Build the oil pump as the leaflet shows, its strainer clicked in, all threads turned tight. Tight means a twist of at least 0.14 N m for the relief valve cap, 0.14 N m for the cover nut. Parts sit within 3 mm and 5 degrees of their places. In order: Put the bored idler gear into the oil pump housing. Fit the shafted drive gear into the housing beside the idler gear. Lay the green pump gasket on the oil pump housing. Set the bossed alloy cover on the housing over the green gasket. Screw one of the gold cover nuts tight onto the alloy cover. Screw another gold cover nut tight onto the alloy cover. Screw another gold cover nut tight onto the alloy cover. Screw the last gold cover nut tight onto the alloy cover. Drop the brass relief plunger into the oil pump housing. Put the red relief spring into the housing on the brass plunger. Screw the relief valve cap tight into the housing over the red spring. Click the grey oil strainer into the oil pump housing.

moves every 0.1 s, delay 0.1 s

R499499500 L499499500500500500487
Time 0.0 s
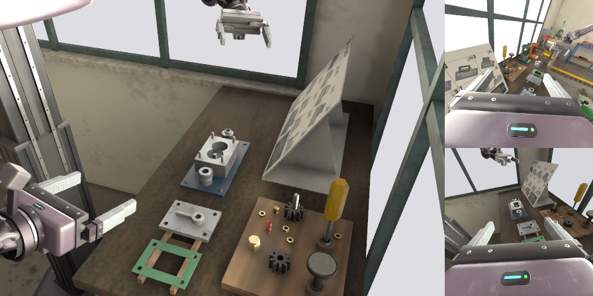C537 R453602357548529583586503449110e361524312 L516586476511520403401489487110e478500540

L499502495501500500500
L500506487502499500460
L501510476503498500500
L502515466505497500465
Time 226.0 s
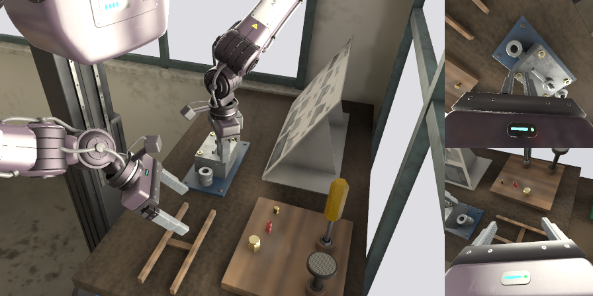C537 R482634377568573506509500400098e386548322 L501645433500600500449500586020e549539476

L499499501500444500500e499510508
L500499500500444500500
L500500501500444500500
L499500501500443500500
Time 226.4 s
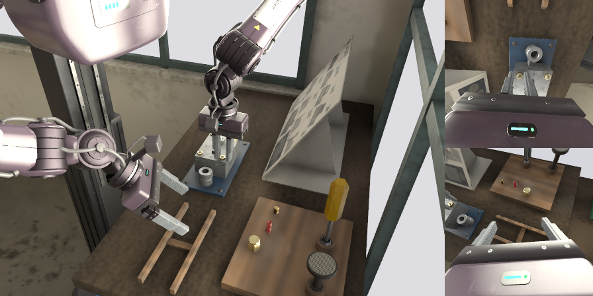C537 R482634377568573506509500400098e386548323 L501645433500600500401500517020e548544480

L499500501500443500500
L499500501500444500500
L500499501500444499500e498508506
L500499501500443499500
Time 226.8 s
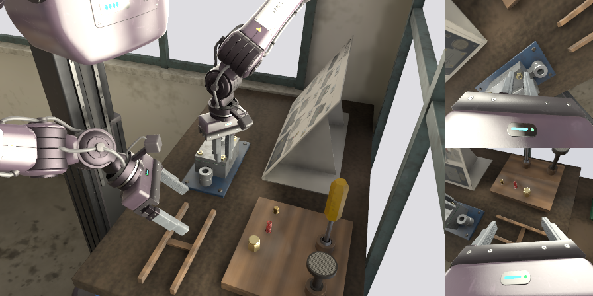C537 R482634377568573506509500400098e386548322 L501645433500600500417500444020e547548483

L499500500500443500500
L499500501500444500500
L500500501500444500500e497507506
L500500502500443500500
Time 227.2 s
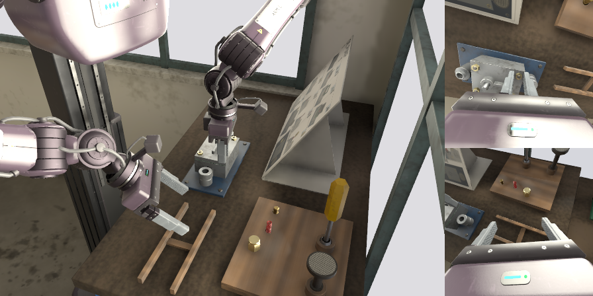C537 R482634377568573506509500400098e386548322 L501645433500600500501500400020e545553487

L499500501500443500500e498506504
L499500501500443500500e501499498
L499499501500444500500
L500499500500444500500e499501501
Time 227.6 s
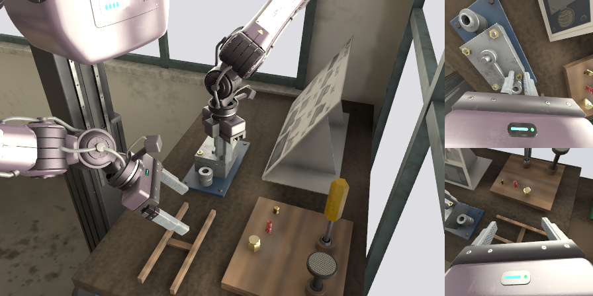C537 R482634377568573506509500400098e386548323 L501645433500600500577500437020e545554488

L500500501500443500500e501496497
L499500501500444500500
L499499501500449500480e499502500
L500499501500470500500
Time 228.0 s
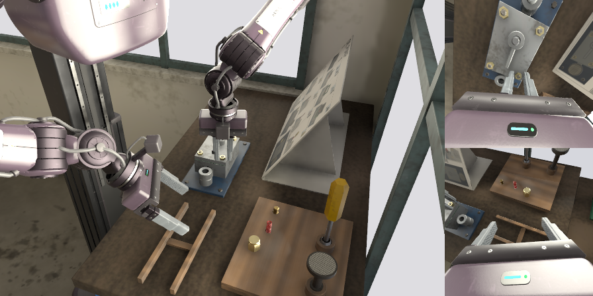C537 R482634377568573506509500400098e386548323 L501645433500600500599500515020e545554488

L500499501500491500500
L500500501
hold
hold
L501500501500505499500
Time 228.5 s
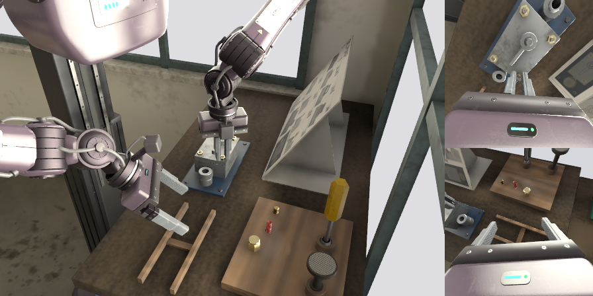C537 R482634377568573506509500400098e386548322 L500645433499600500597501523012e545554488

L501500501500525499500
L501500501500544499500e504491494
L501500501500552499500
L501500501500553499500
